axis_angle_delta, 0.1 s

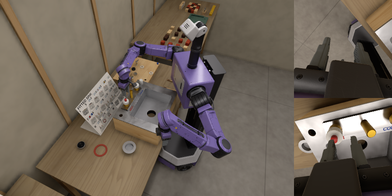R 504 -28 301, 0 0 -100, -60 -80 0, 32. L 340 400 326, 0 0 -100, 0 -100 0, 51. Base. Camera 540 917 1323, -13 -64 -76, -98 20 0

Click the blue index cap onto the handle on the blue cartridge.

right position: -2.5 -6.0 1.2; rotation: 0.00 0.00 -1.00 4.3
left position: 0.0 -0.1 0.0; rotation: 0.96 -0.29 0.01 0.1
base: 0.0 0.0 0.0
